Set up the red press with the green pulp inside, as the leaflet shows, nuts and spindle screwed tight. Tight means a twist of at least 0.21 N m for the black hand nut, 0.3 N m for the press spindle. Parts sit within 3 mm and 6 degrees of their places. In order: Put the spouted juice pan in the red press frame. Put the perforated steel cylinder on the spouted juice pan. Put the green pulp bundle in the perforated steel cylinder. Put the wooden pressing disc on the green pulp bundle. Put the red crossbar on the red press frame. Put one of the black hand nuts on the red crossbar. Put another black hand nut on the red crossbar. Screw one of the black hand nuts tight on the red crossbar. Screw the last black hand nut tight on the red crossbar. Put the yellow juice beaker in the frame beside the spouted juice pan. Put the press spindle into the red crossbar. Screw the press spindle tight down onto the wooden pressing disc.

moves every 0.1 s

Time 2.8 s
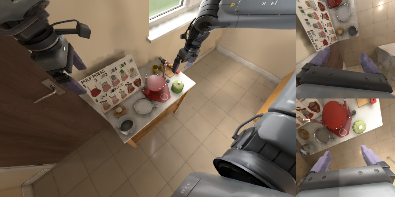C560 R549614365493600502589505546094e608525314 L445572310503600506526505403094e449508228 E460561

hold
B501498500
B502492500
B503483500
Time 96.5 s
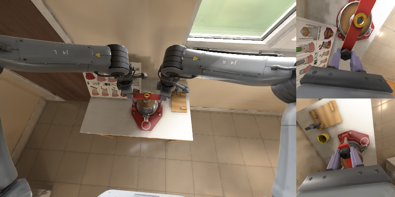C565 R523638317500600500468500405032e583543282 L476637320500600500502500400031e419531286 E504566

R500500500500553500500e500502500 L500500500500553500500e498503501
R500500500500553500500e500500500 L500500500500553500500
R500500500500552500500 L500500500500553500500e500500500
R500500500500552500500e502509502 L500500500500553500500
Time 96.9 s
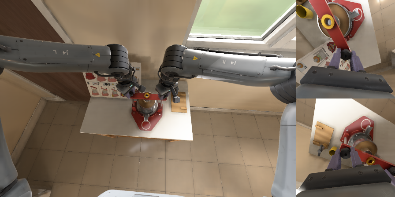C565 R523637317500600500409500458032e584544282 L476637320500600500428500431031e419531287 E504566

R500500500500549500500 L500500500500549500500
R500500500500530500500 L500500500500531500500
R500500500500510500500
hold
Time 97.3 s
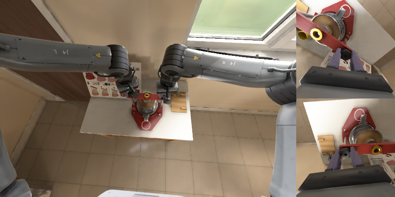C565 R523638317500600500400500493032e585547282 L476637320500600500408500462031e421529286 E504566

hold
R500500500500500500514 L500500500500500500515
R500500500500500500507 L500500500500500500507
hold
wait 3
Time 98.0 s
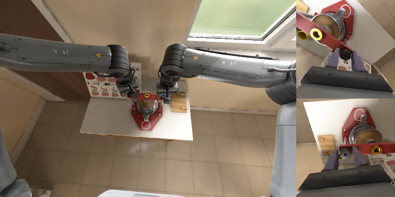C565 R523638317500600500400500493039e585547282 L476637320500600500408500462038e421529286 E504566

hold
hold
R500500500500488500500e498494499 L500500500500488500500
R500500500500466500500 L500500500500466500500
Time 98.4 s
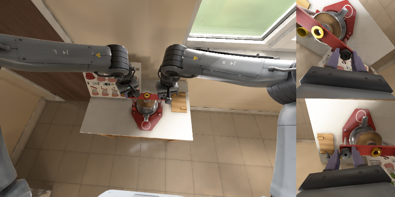C565 R523637317500600500402500478039e584546282 L476637320500600500414500448038e420530286 E504566

R500500500500452500500 L500500500500451500500
R500500500500448500500e495489498 L500500500500448500500
R500500500500448500500 L500500500500447500500
R500500499500448500500e495487497 L500500500500447500500
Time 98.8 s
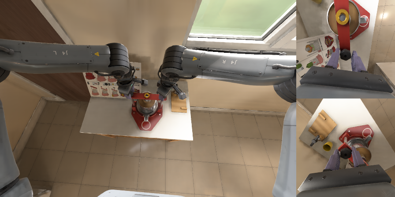C565 R524638317500600500447500415039e583541281 L476637320500600500479500402038e417535288 E504566

R500500499500448500500 L500500500500447500500
R500500500500448500500 L500500500500447500500
R500500500500448500500e493487497 L500500500500447500500
R500499501500448500500 L500500500500447500500
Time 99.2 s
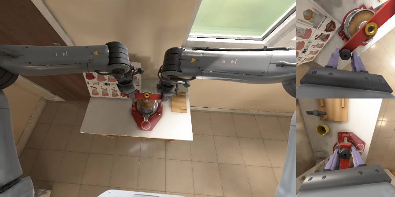C565 R523638316500600500525500403039e580536280 L476637320500600500557500418038e414541289 E504566

R500500500500448500500 L500501500500447500500e497509502
R500500500500448500500e491487496 L500500500500447500500
R499499500500448500500 L500500500500448500500e501499500
R499500500500448500500e496494498 L500500500500448500500
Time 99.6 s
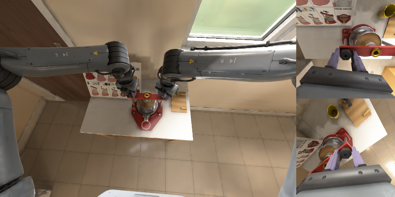C565 R523637317500600500587500451039e576530278 L476637320500600500599500485038e414543289 E504566

R500500500500448500500 L500500500500447500500e500500500
R501500500500448500500e500499499 L500500500500447500500e501497499
R500500500500448500500 L500499500500447500500e501499500
R500500500500448500500e502502501 L500500500499447500500e501498500
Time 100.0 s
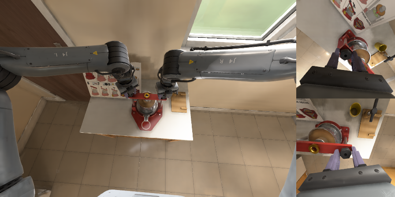C565 R523638316501600500595499530039e575528278 L476637320500600500578500562038e413543289 E504566

R500499500500448501500 L500500500499447500500
R501500500500448500500e501501500 L501500500500447500500e500501500
R500500500500447500500e500501500 L500501499500447500500e501496499
R499500500500447500500e500501500 L499500500500447500500
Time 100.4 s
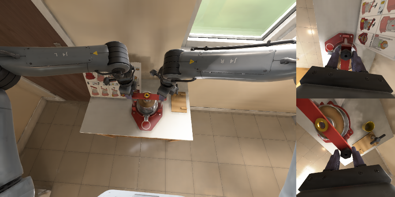C565 R523638316500600500553500585039e576529278 L476637320500600500518500598038e414542289 E504566

R500500501500448500500e501502501 L500500500500447500500e501500500
R500500500500448500500 L500500500500447500500e501498500
R500500500500448500500e500499500 L500499500500447500500
R500500500500448500500 L500500500499447500500e501500500
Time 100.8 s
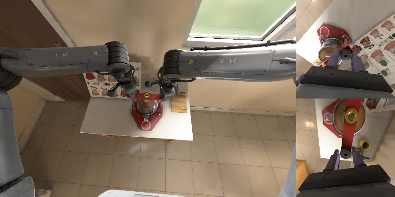C565 R523638317500600500466500594039e576529278 L476637320500600500432500573038e413543290 E504566

R500500500500448500500 L500500500499447500500e501499500
R500499500500447500500 L500500500500447500500
R500500500500460500500 L500501500500459500500
R500501500500482500500 L500500500500481500500
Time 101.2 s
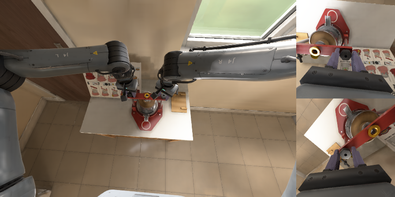C565 R523638317500600500415500553039e572525276 L476637320500600500401500515038e413545290 E504566

hold
hold
R500500500500500500461 L500500500500501500461
hold
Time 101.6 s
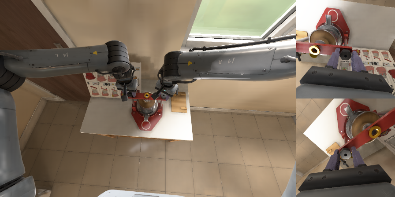C565 R523638317500600500415500552039e572525276 L476637320500600500401500515038e413546290 E504566

hold
hold
hold
hold
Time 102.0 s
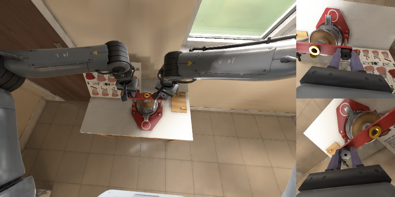C565 R523638317500600500415500552031e572525276 L476637320500600500401500515031e413546290 E504566

R500499500500512500500 L500500500500512500500e502495499
R500500500500534500500 L500500500500534500500
R500500500500548500500 L500500500500548500500
R500500500500552500500 L500500500500552500500e504489498
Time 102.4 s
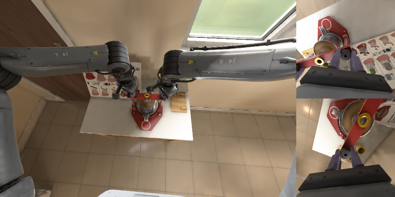C565 R523638317500600500454500589031e575528277 L476637320500600500423500564031e414543289 E504566

R500500500500552500500 L500500500500553500500
R500500500500552500500 L501500500500553500500e505487497
R500500500500552500500 L501500500500553500500
R500500500500552500500 L501500500500553500500
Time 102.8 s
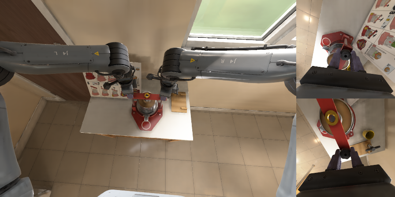C565 R523638317500600500532500595031e579534279 L476637320500600500494500600031e416538288 E504566

R500500500500552500500 L501500500500553499500e505488497
R500500500500552500500 L501500500500553499500
R500500500500552500500 L501500499500553500500
R500500499500553500500 L501500499500553500500
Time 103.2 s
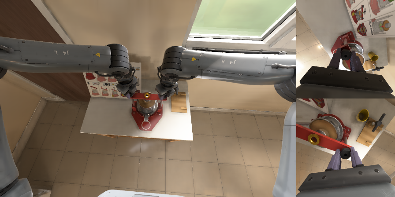C565 R523638317500600500591500542031e582540281 L476638320500600500569500572031e419533287 E504566

R500500500500553500500 L501500499500553500500e501498499
R500500500500552500500e504508501 L501500499500553500500
R500500500500552500500e500498499 L500500499500553499500e499501500
R500500500500552500500 L500500499500553499500
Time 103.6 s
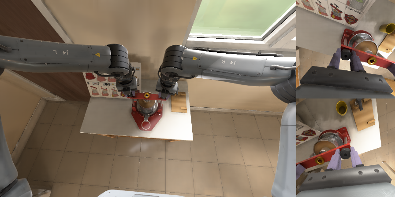C565 R523638317500600500593500463031e583543282 L476637320500600500600500499031e419532287 E504566

R500500499500552500500e500499500 L500500499500553500500e499502501
R500500500500552500500e500497499 L500500499500553500500
R500500500500552500500e500500500 L500500499500553500500e498502500
R500500500500553500500e500500500 L500500499500553500500
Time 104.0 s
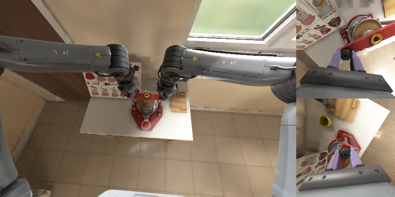C565 R523638317500600500537500407031e583543282 L476637320500600500567500426031e419532287 E504566

R500500500500553500500 L500500499500553500500e498502501
R500500500500552500500e499499500 L500500499500553500500
R500500500500552500500 L500500499500553500500e499501500
R500500500500552500500e499499500 L500500499500553500500
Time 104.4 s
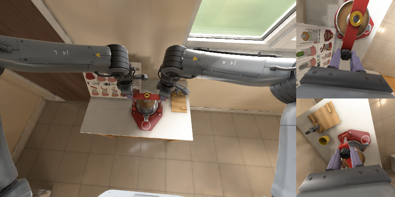C565 R523638317500600500459500409031e584544282 L476637320500600500491500400031e419532287 E504566

R500500500500552500500e499498500 L500500500500553500500e499501500
R500500500500552500500e499497499 L500500500500553500500e499503501
R500500500500553500500e499499500 L500500500500553500500
R500500500500553500500 L500500500500553500500
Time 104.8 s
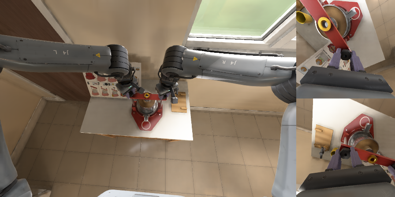C565 R523638317500600500406500467031e584543282 L476638320500600500421500438031e420531286 E504566

R500500500500540500500 L500500500500541500500
R500500500500519500500 L500500500500519500500
hold
hold
R500500500500500500514 L500500500500500500514
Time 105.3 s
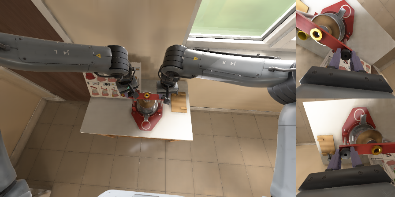C565 R523638317500600500400500493031e585546282 L476638320500600500408500462031e421529286 E504566

R500500500500500500508 L500500500500500500508
hold
hold
hold
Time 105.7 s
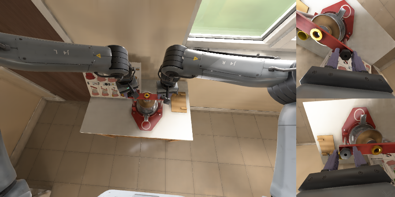C565 R523638317500600500400500494040e584546282 L476638320500600500408500462039e421529286 E504566

hold
R500500500500496500500 L500500500500496500500
R500500500500477500500e496492499 L500500500500477500500
R500500500500458500500 L500500500500457500500
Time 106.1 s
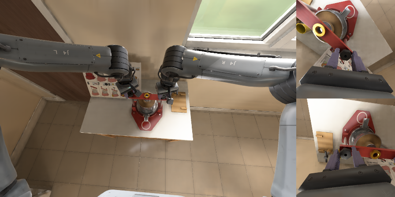C565 R523638317500600500405500469039e584544282 L476638320500600500420500440039e421530286 E504566

R500499500500450500500 L500500500500449500500
R500500499500448500500e494487497 L500500500500448500500
R500500500500447500500 L500500500500447500500
R500500500500447500500 L500500500500447500500
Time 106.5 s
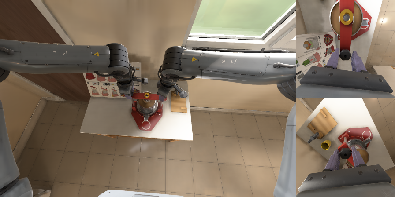C565 R523638317500600499457499410039e582539281 L476637320500600500489500401039e417535288 E504566

R500499500500448500500e494487497 L500500500500447500500e496509503
R500499500500448500500 L500501500499447500500
R500500500500448500500 L500500500500447500500
R500500500501448500500e492486495 L499500500500447501500
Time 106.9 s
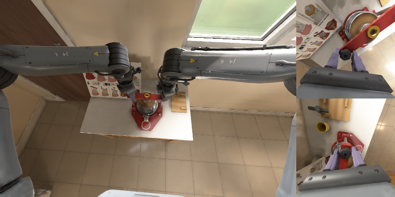C565 R523638317500600500535500406039e579534280 L476638320500600500565500424039e415540289 E504566

R500500500500448500500 L500500500500447500500
R500500500500448500500 L500500500500447500500e498509502
R500500500500448501500e499496499 L500500500500447500500e501501500
R500500500500448501500e502502501 L501500500500448500500e502498500
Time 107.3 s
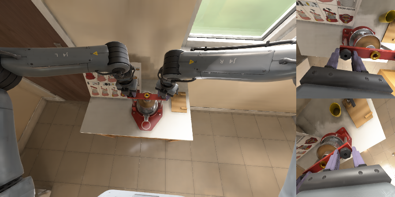C565 R523638316500600500588500452039e576529278 L476638320500600500599500486039e414543290 E504566

R500500500500448500500e500500500 L500500500500448500500e501500500
R500500500500448500500e501501500 L500500500500447500500e501498500
R500500500500448500500 L500500500500447500500
R500500501500448500500e500500500 L500500500500447500500e501499500
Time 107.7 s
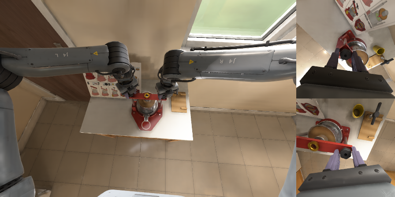C565 R523638317500600500592500539039e575529278 L476638320500600500571500570039e413544290 E504566

R500500500500447500500e502501500 L499500500499447500500e501497499
R500500500500448500500e502501500 L500499500499447500500
R500500500500448500500 L500500500500447500500e501499500
R500500500500448501500e500499500 L500501500500447500500e501498500
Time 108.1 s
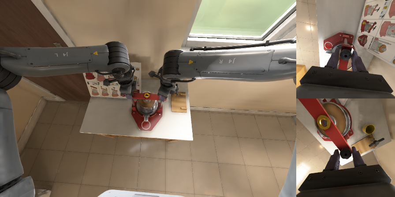C565 R523638317500600500535500594039e575529278 L476638320500600500498500600039e414543289 E504566

R500499500500448501500e504503501 L500500500500447500500e500502501
R501500500500448500500e501501500 L500500500500447500500e501499500
R500500500500447500500e501501500 L500500500500447500500
R499500500500448500500 L500500500500447500500e500500500
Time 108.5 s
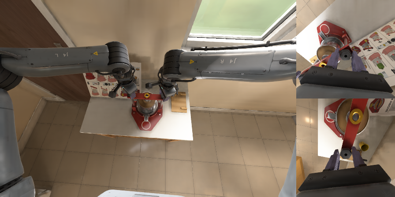C565 R523638317500600500456500590039e576529278 L476638320500600500425500566039e414543290 E504566

R500500500500448500500 L500500500500447500500e501499500
R500500500500451500500 L500499500500451500500
R500500500500470500500 L500500500499470500500
L500500500500490500500
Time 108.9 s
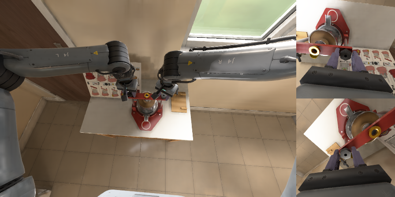C565 R523638317500600500415500553039e572525277 L476638320500600500401500516039e413545290 E504566

hold
R500500500500500500461 L500500500500500500460
hold
hold
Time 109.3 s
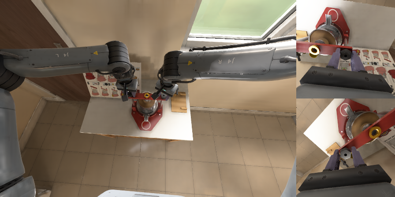C565 R523638317500600500414500552033e572525276 L476638320500600500401500514032e413545290 E504566

hold
hold
hold
R500500500500504500500 L500500499500504500500e501496499
R500500500500523500500 L500501499500523500500e502492498
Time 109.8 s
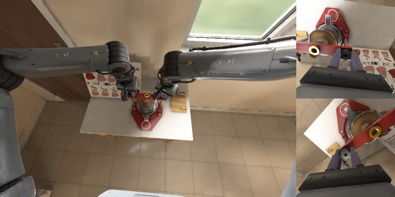C565 R523638317500600500415500553031e573526277 L476638320500600500401500515031e414544290 E504566

R500500500500543500500 L500501499500543500500
R500500500500551500500 L500501499500552500500
R500500500500552500500 L500501499500553500500e504489498
R500500500500552500500 L500501499500553500500
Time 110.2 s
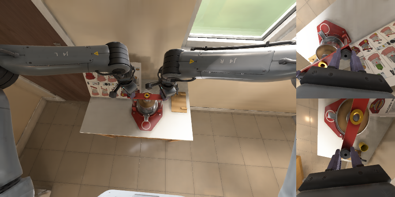C565 R523638317500600500473500596031e577531279 L476638320500600500438500578031e415540289 E504566

R500500500500552500500 L500501499500553500500e505488497
R500500500500552500500 L500501499500553500500
R500500500500552500500 L500501499500553500500
R500500499500552500500 L500501500500553500500e507488497
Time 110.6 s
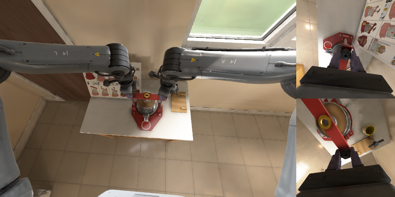C565 R523638317500600500551500586031e581537280 L476638320500600500515500599031e417535288 E504566

R500500499500553500500 L500501500500554500500
R500500499500552500500 L500501500500553500500e502496499
R500501499500552500500 L500501500500553500500
R500501499500552500500e503508501 L500501500500553500500e500502501
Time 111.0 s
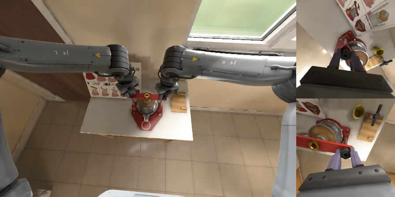C565 R523638317500600500595500532031e583543282 L476638320500600500576500565031e419532287 E504566

R500501499500552500500e499499500 L500501500500553500500
R500501499500552500500 L500501500500553500500e500500500
R500501499500552500500e499500500 L500501500500553500500e499502500
R500501499500552500500 L500501500500552500500e499503501
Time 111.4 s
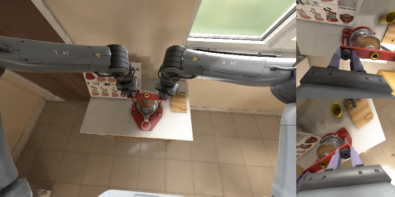C565 R523638317500600500584500445031e584543282 L476638320500600500597500478031e419532287 E504566

R500501499499552500500e499499500 L500501500500553500500
R500501499499553500500e498498500 L500501500500553500500e499502501
R500501499500552500500e499503501 L500501500500553500500
R500501499500552500500e499501500 L500501500500553500500e501499500
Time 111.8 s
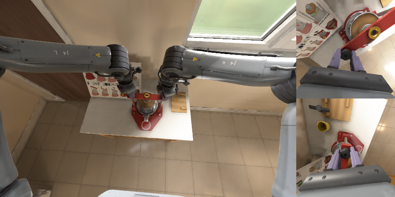C565 R524638317500600500518500402031e584544282 L476638320500600500550500414031e419532287 E504566

R499501499499553500500 L500501500500553500500e498503501
R499501500499553500500e499499500 L500501500500553500500
R499501500500552500500 L500501500500553500500e499502501
R500501500500552500500e500500500 L500501500500553500500
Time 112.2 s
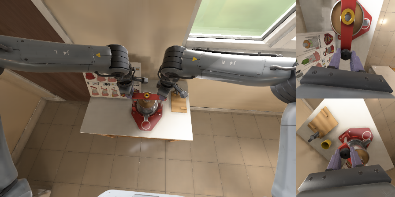C565 R523638317500600500441500419031e583544282 L476638320500600500471500404031e419532287 E504566

R500501500500552500500e500500500 L500501499500553500500
R500501500500552500500 L500501499500553500500
R500501500500549500500e502509502 L500501499500549500500
R500501500500530500500 L500501499500530500500
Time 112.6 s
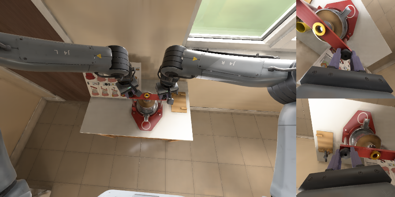C565 R523638316500600500401500484031e584546282 L476638320500600500411500454031e422528285 E504566

R500501500500510500500 L500501499500510500500
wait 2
R500501500500500500514 L500501499500500500515
R500501500500500500508 L500501499500500500508
hold
